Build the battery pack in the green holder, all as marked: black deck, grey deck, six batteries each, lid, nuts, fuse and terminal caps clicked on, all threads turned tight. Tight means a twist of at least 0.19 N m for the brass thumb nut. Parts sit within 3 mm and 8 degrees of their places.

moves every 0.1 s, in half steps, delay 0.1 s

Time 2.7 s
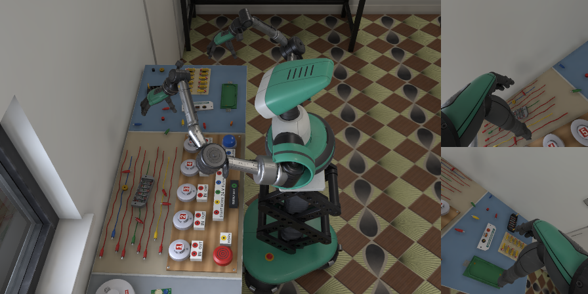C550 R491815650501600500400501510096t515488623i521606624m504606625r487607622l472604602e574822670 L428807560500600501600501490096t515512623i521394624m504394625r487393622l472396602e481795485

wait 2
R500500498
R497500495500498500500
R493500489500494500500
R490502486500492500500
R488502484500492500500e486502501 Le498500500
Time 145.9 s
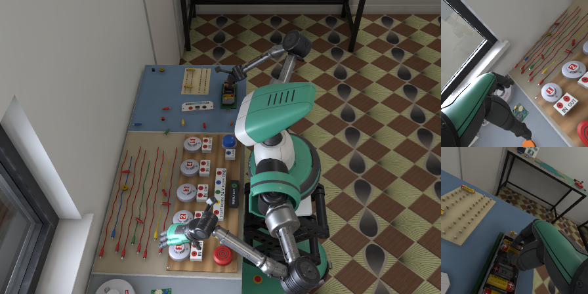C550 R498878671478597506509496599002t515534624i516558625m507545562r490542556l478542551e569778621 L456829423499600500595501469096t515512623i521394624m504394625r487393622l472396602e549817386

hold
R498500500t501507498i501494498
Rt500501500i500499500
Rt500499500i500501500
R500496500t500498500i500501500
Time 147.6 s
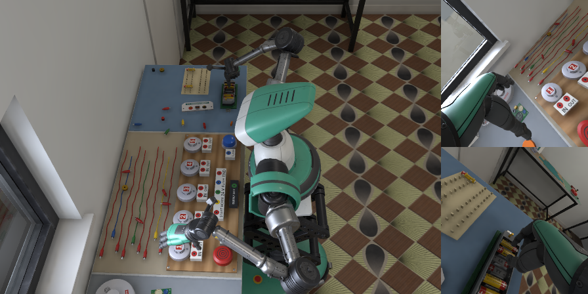C550 R498874671500600500506500600009t514530624i515564625m506543572r490540564l479539557e561774622 L456829423499600500595501469096t515512623i521394624m504394625r487393622l472396602e549817386

R435468514500500502500l500500502
R406486519499498504500
R388498523499498506500
R385500526501500506500
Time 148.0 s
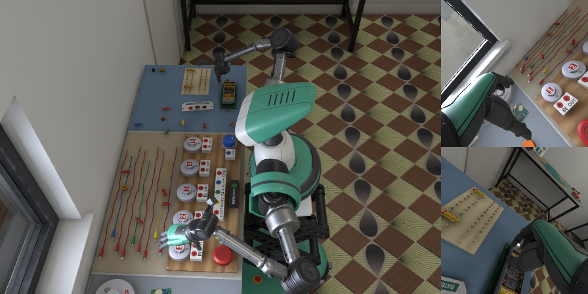C550 R483868674498600499505501600009t514530624i515564625m506543574r490540566l478539559e556778626 L456829423499600500595501470096t515512623i521394624m504394625r487393622l472396602e549817386

R386506523501500506500e429568548
R394514522501500506500
R422520517
R448524513501500504500
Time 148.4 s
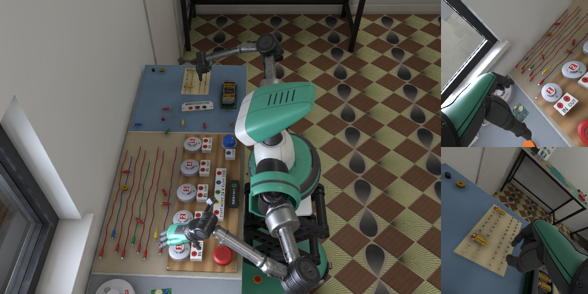C550 R459870679495600499505501600009t515530624i515564625m506543574r490540566l478539559e542792636 L456829423499600500595501470096t515512623i521394624m504394625r487393622l472396602e549816386

R459524510
R461524507
R465526508503500503500
R467526510
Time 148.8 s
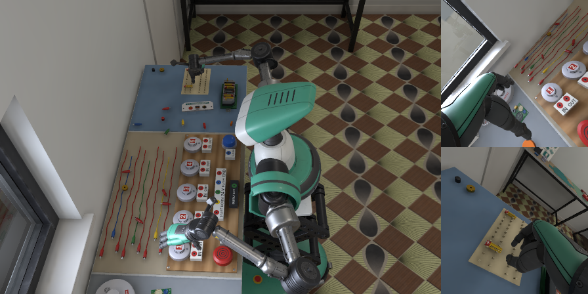C550 R451875681494600500505501600009t515530624i515564625m506543574r490540566l478539559e536807640 L456829423499600500595501470096t515512623i521394624m504394625r487393622l472396602e549816386

R465522508
R464520505
R475512500
R491504498500500502500
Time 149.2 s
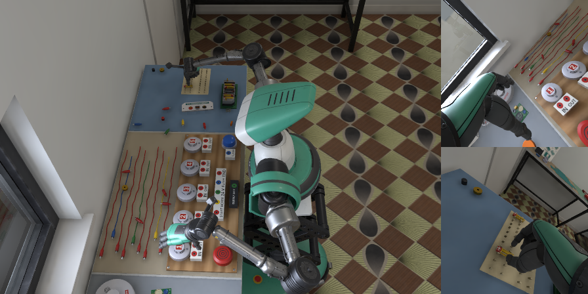C550 R444880682493600501505500600009t515530624i515564625m506543574r490540566l478539559e527806639 L456829423499600500595501469096t515512623i521394624m504394625r487393622l472396602e549816386

hold
R502500501
hold
R500502500
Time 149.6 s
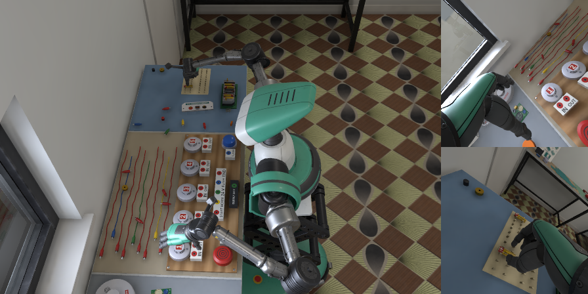C550 R444880682492600501505499600009t514530624i515564625m506543574r490540566l478539559e526805639 L456828423499600500595501469096t515512623i521394624m504394625r487393622l472396602e549816386

R500514500
R502526501
R500530502
R500526500
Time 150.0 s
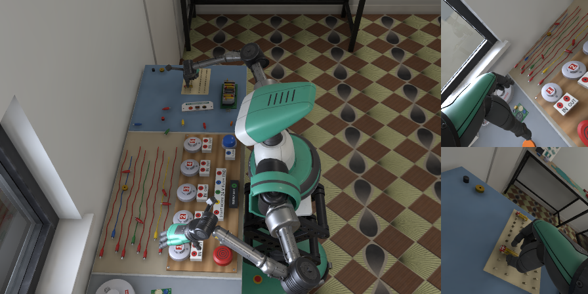C550 R444884683492600501505499600009t514530624i515564625m506543574r490540566l478539559e525806639 L456829423499600500595501469096t515512623i521394624m504394625r487393622l472396602e549816386

R500516500
R500504500
hold
hold
Rt501503500i500498500
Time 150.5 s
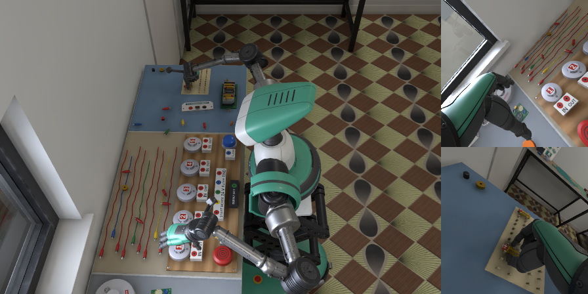C550 R444887683492600501505500600009t515530624i515564625m506543574r490540566l478539559e523806638 L456829423499600500595501469096t515512623i521394624m504394625r487393622l472396602e549816386

Rt500505500i500495500
hold
Rt500505500i500495500
Rt500501500i500499500
Rt501506498i501494498m500500499r500500499l500500499
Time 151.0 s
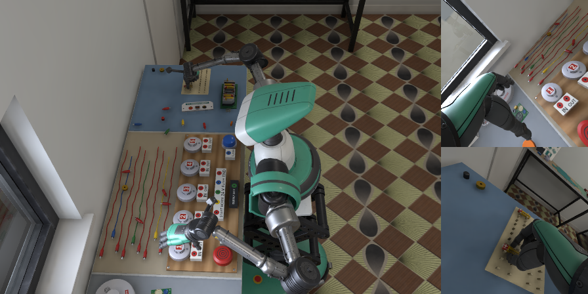C550 R444887683492600501505499600003t515534625i515560626m506543574r490540566l478539559e523806638 L456829423499600500595501469096t515512623i521394624m504394625r487393622l472396602e549816386

Rt501511496i502489496m500500497r500500497l501500497
Rt501514495i502486495
R500498500m500500497r500500497
R500486500t501514495m500500497r500500497l501501498
R504470499m500500497l501501498
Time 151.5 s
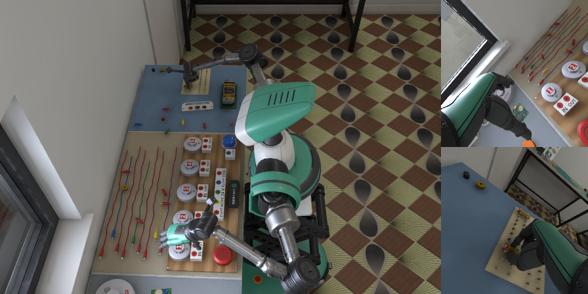C550 R444887683492600501505500600001t515535624i516559625m507544571r490540562l479539556e523806638 L456829423499600500595501469096t515512623i521394624m504394625r487393622l472396602e549816386

R521452495m500500497r500500497l500500498e550526513
R538446487t501513496m500500497r500500497l500500498e581588520
R543456481e581648511
R542468479500500502500t502513496m500500497r500501498l500501498
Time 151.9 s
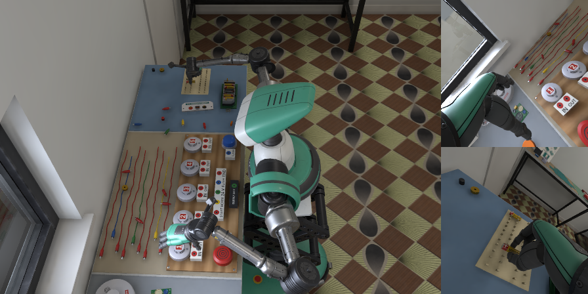C550 R448877681492600501505499600001t515535624i516559625m507544567r490540559l479540554e533814641 L456829423499600500595501469096t515512623i521394624m504394625r487393622l472396602e549817386

R543476481
R546478485502502501500i502486495m500500497l500501498
R547476482m500501498r499501499
R571482470500500502500
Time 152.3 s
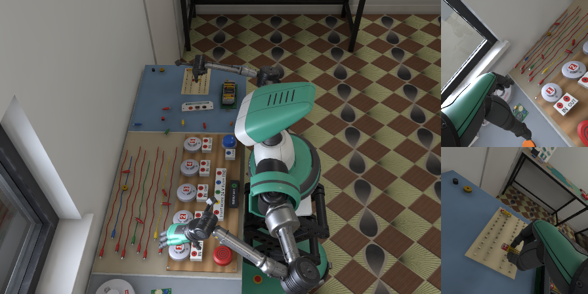C550 R457871677489599502505498600001t515535624i516559625m507544564r490541558l478541552e543839639 L456829423499600500595501470096t515512623i521394624m504394625r487393622l472396602e549817386

R603486459503500503500e578580456
R625494453503502503500r500501499l500501500e599580441
R630496452505502503500e598570429
R618500453503500503500e591556425
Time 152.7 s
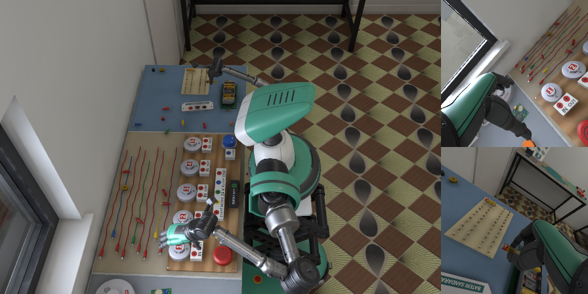C550 R478868669486599504506497600002t515535624i516559625m507545563r490542557l478542551e558854630 L456829423499600500595501469096t515512623i521394624m504394625r487393622l472396602e549817386

R601502459502500501500e579542427
R573516470502500501500e561526436
R545532483
R523530492
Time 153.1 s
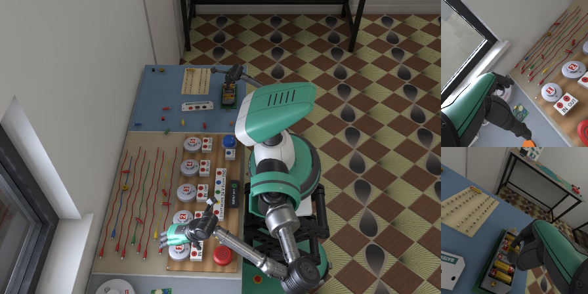C550 R496870661483598507506494600002t515535624i516559625m507545563r490542556l478542551e575864615 L456828423499600500595501469096t515512623i521394624m504394625r487393622l472396602e549817386

hold
hold
hold
R496508499500504500500
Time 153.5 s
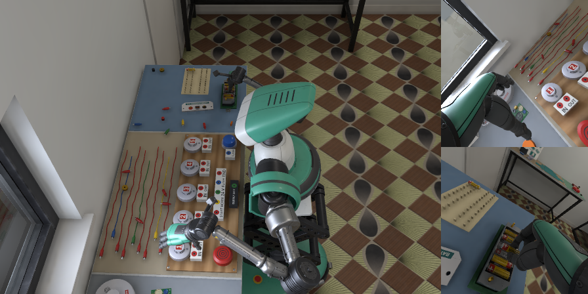C550 R498873661484598506506494600002t515535624i516559625m507545563r490542556l478542551e578865611 L456829423499600500595501469096t515512623i521394624m504394625r487393622l472396602e549816386

R491516498
R491518498
R496516499500502500500
hold
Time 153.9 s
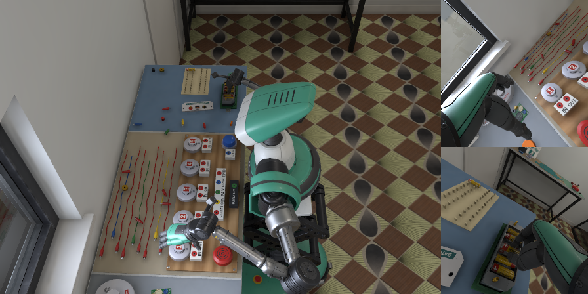C550 R497876661484598507508494600002t515535624i516559625m507545563r490542556l478542551e578865611 L456829423499600500595501469096t515512623i521394624m504394625r487393622l472396602e549816386

R500502500
R500500500
hold
Rt501510497i502490496r500501499
R498500500t500503499i500496499r500501500
R498502500t500499500i500501500r500499500
Rt500498500i500501500r500499500
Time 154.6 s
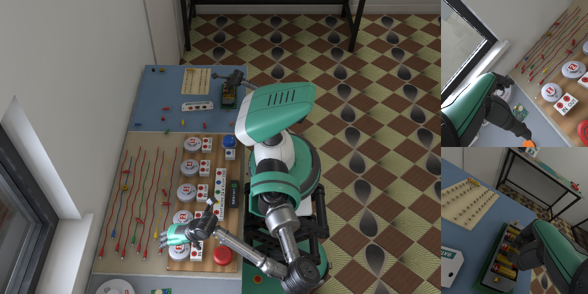C550 R497877661484598507509494599002t515535624i516559625m507545563r490543556l478542551e578866611 L456829423499600500595501469096t515512623i521394624m504394625r487393622l472396602e549816386

R500498500t500498500i500501500
R500492500t500497500i500501499
R500486500500500498500t500496500i500502499
R499482502494496483500m500500502r500499502l500499501
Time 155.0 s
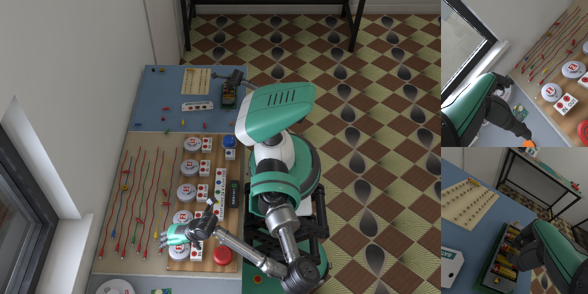C550 R496876661484598507509495599005t515533624i516561625m507545563r490542556l478542551e577866611 L456829423499600500595501469096t515512623i521394624m504394625r487393622l472396602e549816386

R496482507487494470500i499502501m500501504r500499504l501498505
R496488507490496476500t500499501m500500505l500499503
R499496504495498489500m499499507r500500506l501499505
Rl500499504
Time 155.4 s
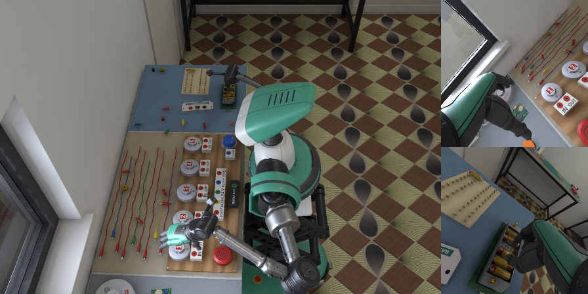C550 R496873661498600501505499600010t515530624i515564626m507545567r490541560l478540555e572861619 L456829423499600500595501469096t515512623i521394624m504394625r487393622l472396602e549816386

Rm500500503r500500504
R500498498t500503500i500495500m500500504r500500503l500499503
R492500500t500506500i501493500
R485502499i501493500
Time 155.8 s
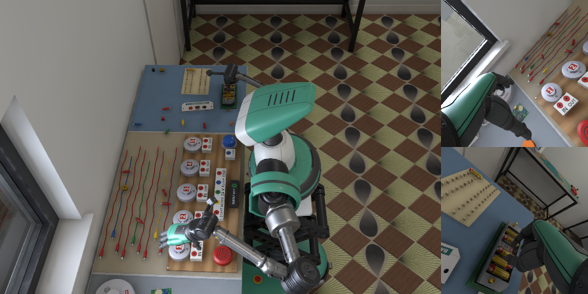C550 R497873661500600500505500600008t515530625i515563626m506544572r490540565l478539559e571861620 L456829423499600500595501469096t515512623i521394624m504394625r487393622l472396602e549816386

R485504499t500505500i501493500
R490508500t500505500i501493500e498492507
R494510501t500505500i501494499
R498512500t500506500
